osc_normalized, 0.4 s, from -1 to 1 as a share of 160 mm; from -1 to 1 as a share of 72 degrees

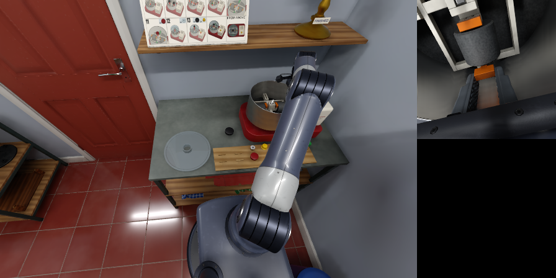R 618 -360 190, 0 -16 -99, 100 -1 0, 27. Base. Camera 13 145 773, 57 -6 -82, -11 -99 0

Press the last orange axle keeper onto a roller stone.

[0.000, -0.004, -0.064, 0.000, 0.000, 0.000, 0.71, 0.000, 0.000, 0.000]
